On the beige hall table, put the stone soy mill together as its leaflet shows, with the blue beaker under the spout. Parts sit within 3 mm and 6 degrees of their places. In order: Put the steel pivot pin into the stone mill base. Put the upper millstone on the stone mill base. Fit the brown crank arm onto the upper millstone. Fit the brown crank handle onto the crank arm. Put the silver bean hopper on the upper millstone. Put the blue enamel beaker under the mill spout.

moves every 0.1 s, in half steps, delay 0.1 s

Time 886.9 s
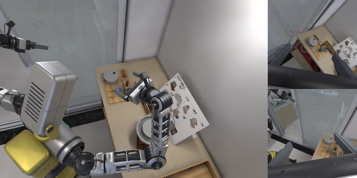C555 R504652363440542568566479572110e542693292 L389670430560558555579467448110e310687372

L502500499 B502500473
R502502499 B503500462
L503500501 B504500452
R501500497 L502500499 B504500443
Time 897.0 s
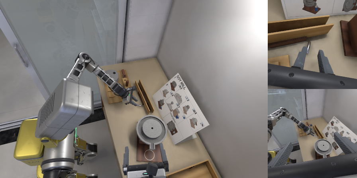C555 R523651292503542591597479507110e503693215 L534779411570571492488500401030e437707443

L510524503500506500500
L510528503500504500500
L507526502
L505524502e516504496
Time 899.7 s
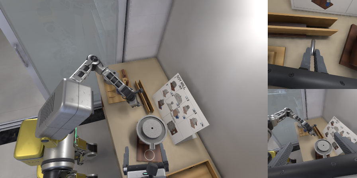C555 R524652292503542591597479507110e503693215 L537775405545589510522500402010e456706438

L503470478494472524500e548482479
L502472476491472522500e543486478
L500472477490474520500
L502470476490474520500
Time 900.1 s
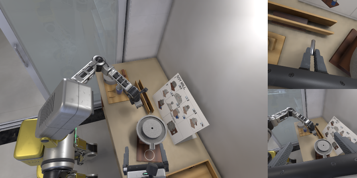C555 R524652292503542591597479507110e503693215 L537769400526596512542500409010e466702434

L503470473490472520500
L503470473488472519500
L503472473486472520500
L505472473485472518500
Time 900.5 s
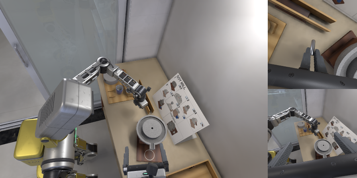C555 R524652292503542591597479507110e503693215 L538762395509599507560500420010e473700429

L508470469485472516500
L508472469485474516500
L508474469485474516500
L510474469482472515500
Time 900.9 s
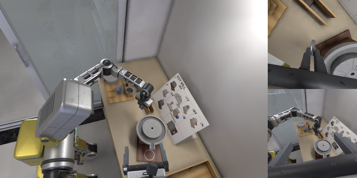C555 R523651292503542591597479507110e503693215 L539756388495600495576500435010e479699424

L511474466481472513500
L511476464481472511500
L513476466481472511500
L517480464479474512500
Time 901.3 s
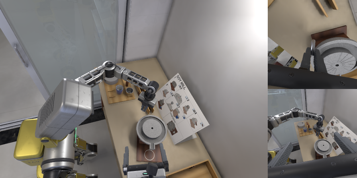C555 R523652292503542591597479507110e503693215 L542750380489597478588500453010e483699420

L519482463478474510500
L520484461479472507500
L520486461479472506500
L522492460477472506500
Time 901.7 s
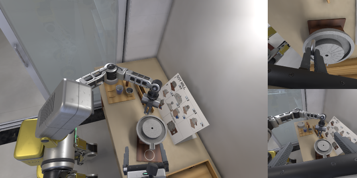C555 R524652292503542591597479507110e503693215 L546746373488592463595500470010e485700418

L524494460476472504500
L524498461477472502500
L524500461477472502500
L523504462477472500500
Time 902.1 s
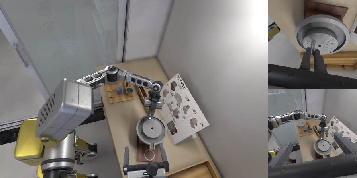C555 R524652292503542591597479507110e503693215 L552745363497582443600500494010e485705417

L523506464476474498500
L519506470480478499500
L515506477485482499500
L509504488491490499500
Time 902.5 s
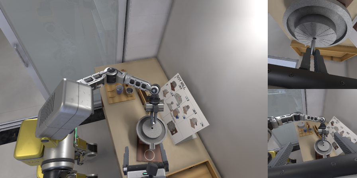C555 R524652292503542591597479507110e503693215 L557746356509572431599500513010e484710418

hold
hold
L497506499
L495514498501500497500
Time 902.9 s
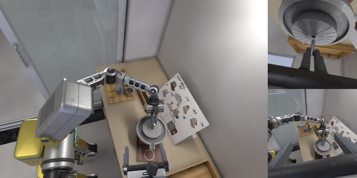C555 R523652292503542591597479507110e503693215 L557747355511570430599500515010e483711418

L495520498
L497520499
hold
hold
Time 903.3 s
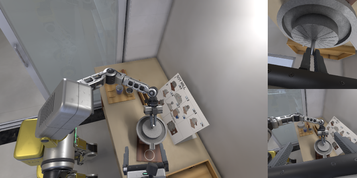C555 R524652292503542591597479507110e503693215 L556751354512570430599499515010e482712419

hold
L500500500
L500502500
L500512500
L500524500
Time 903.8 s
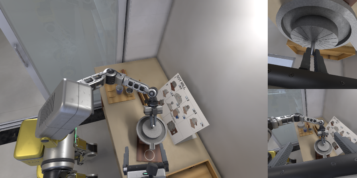C555 R523651292503542591597479507110e503693215 L557752354512570430599499515010e483713418

L500526500
L500520500
L500512500
hold
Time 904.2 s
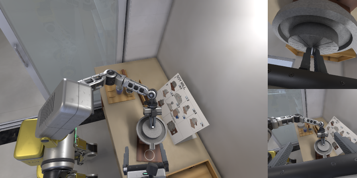C555 R523651292503542591597479507110e503693215 L556756354512570430599499515010e482715418

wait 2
L501504502501500502520
hold
L500502500502500499500
hold
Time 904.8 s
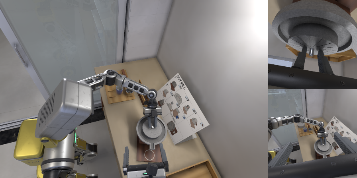C555 R524652292503542591597479507110e503693215 L557757355511570430599499515030e482715418

L500488506
L499472515
L489470527503508501500
L474486541505520502500
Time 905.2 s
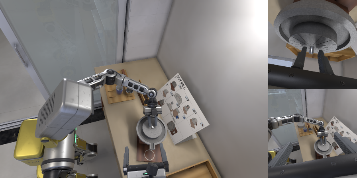C555 R524652292503542591597479507110e503693215 L556752357511571430599499514030e482712419

L464500549509528501540
L460504553510534498540
L456506556510536498540
L456508556511536500526
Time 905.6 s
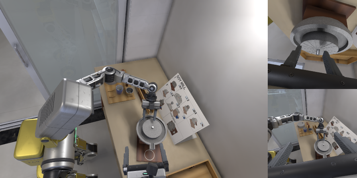C555 R524651292503542591597479507110e503693215 L549752366498575434600498495071e480711421

L458508555511534500500
L459508557512534498500
L459508557511536496500
L459508557509536497500
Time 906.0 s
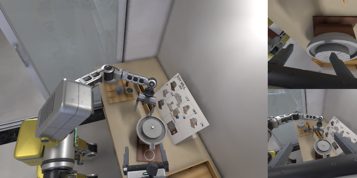C555 R524652292503542591597479507110e503693215 L538754380480581444594499465097e478709424

L459508557509534497500
L461508557511534494500
L461508557510534492500
L461510557508534493500
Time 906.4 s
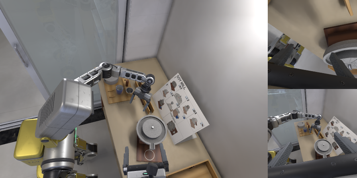C555 R523652292503542591597479507110e503693215 L529756393471586457581499442097e473707428

L462510558509536495500
L463510558508536493500
L463508558507534491500
L462510558507534491500
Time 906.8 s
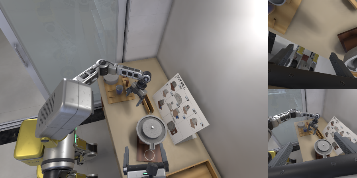C555 R524652292503542591597479507110e503693215 L520758406466590472562499422097e467706433

L463510558505534492500
L463512558505534492500
L463512558505534492500
L465512557505534490500
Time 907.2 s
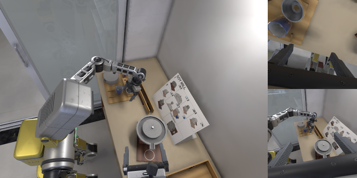C555 R524652292503542591597479507110e503693215 L512760419466593485539500408097e457705438

L465512555503534490500
L465512555503536490500
L465514555502536489500
L465514555500534489500
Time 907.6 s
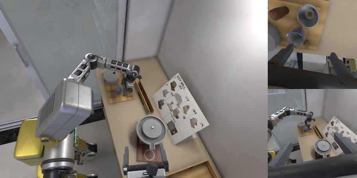C555 R524652292503542591597479507110e503693215 L503763431471596496513500401097e446704442

L465514555500534489500
L467516555500534489500
L467516555498534488500
L466514553498534488500
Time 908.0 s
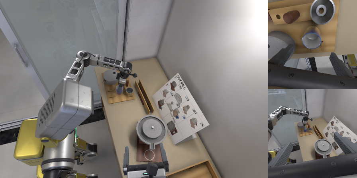C555 R523652292503542591597479507110e503693215 L495766443480598503486500401097e434703444

L464514553498534490500
L464514553497534491500
L464514553494534489500
L465512551494536489500
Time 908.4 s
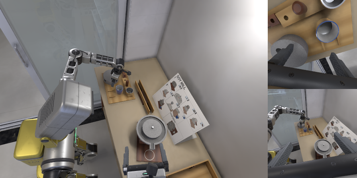C555 R524652292503542591597479507110e503693215 L488769454488599505464500407097e425701444

L465512551495536491500
L463512551495534491500
L466510548495530491500
L472506540495526493500
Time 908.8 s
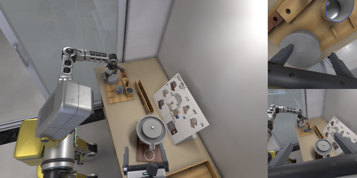C555 R524652292503542591597479507110e503693215 L479772466497600502438500422097e414698443

L484504525496518495500
L493502509
hold
hold
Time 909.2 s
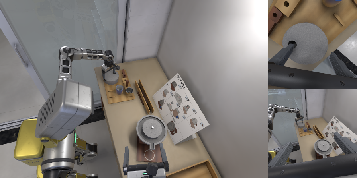C555 R524652292503542591597479507110e503693215 L476773471500600500430500429097e413697443

L500500500
L500508500
L501520502500502500500
L501528502
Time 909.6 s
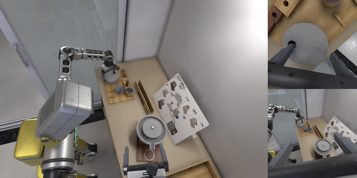C555 R523651292503542591597479507110e503693215 L476774471500600500430500429097e413697443

L500530500
L500528500
L500526500
L500520500
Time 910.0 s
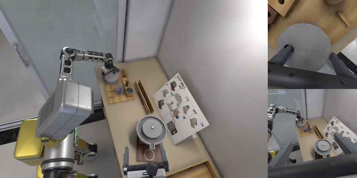C555 R523651292503542591597479507110e503693215 L476782471500600500429500429097e415698443

hold
hold
L500500500500500500460
L500500500500500500460
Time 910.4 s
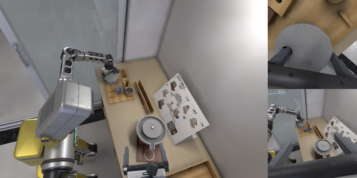C555 R523651292503542591597479507110e503693215 L476783471500600500429500429095e416699443

L500500500500500500460
L500500500500500500490
L500500500500500500490
L500500500500500500490
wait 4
L500486500
L502470499
L505442492500496500500e482498498
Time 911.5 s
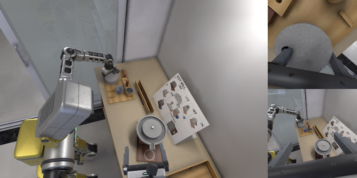C555 R524652293503542591597479507110e503693215 L475782471499600500429499429089e415699443

L516420479503490497500e478496497
L527406456504488499500e485494499
L538410435504486499500e496494499
L548428421503486497500e512500504
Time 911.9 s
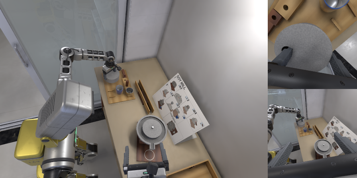C555 R524651293503542591597479507110e503692215 L479767464498600500435499424089e413698443

L552442413501486497500
L553450411502486499500
L553454411502486499500
L555456410501486497500
